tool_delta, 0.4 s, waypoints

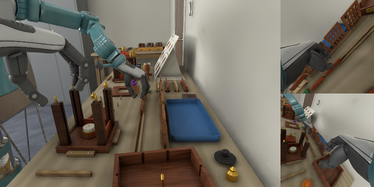R -144 95 300, 5 93 36, 79 -26 56, 47, tips 15 16 124, 24 78 126, 6 78 126. L -22 257 689, 9 100 1, -97 8 21, 16, tips 15 -31 124, 24 -62 125, 7 -62 126. Base. Camera 1153, -2 34 94, 100 5 0

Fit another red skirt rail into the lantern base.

R500500500500500500501t500500500i500501500m500501500 L487490518501497485501t500500500i500500500m500500500 B500500500
